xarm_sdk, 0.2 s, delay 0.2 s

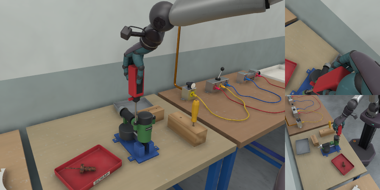R 623 -46 1196, 1 0 -100, 94 -35 1, 36, tips 14 21 124, 21 71 125, 4 72 125, -12 72 122, -28 67 110. Camera 234 522 1455, 48 -77 -42, -84 -53 2
arm.set_servo_cartesian([623.0, -46.1, 1196.1, 179.7, -0.1, 69.5])
arm.set_gripper_position(316)
arm.move_thumb(14.2, 20.9, 124.0)
arm.move_index(21.5, 71.3, 125.3)
arm.move_middle(3.6, 71.8, 125.1)
arm.move_ring(-12.3, 72.2, 121.5)
arm.move_little(-27.7, 67.2, 109.5)

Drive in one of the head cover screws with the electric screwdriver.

arm.set_servo_cartesian([621.9, -45.9, 1189.6, 179.9, 0.1, 69.5])
arm.set_gripper_position(173)
arm.move_thumb(19.7, 60.4, 108.6)
arm.move_index(20.8, 49.7, 118.5)
arm.move_middle(4.4, 60.6, 121.8)
arm.move_ring(-11.4, 67.8, 119.8)
arm.move_little(-27.6, 67.1, 109.5)
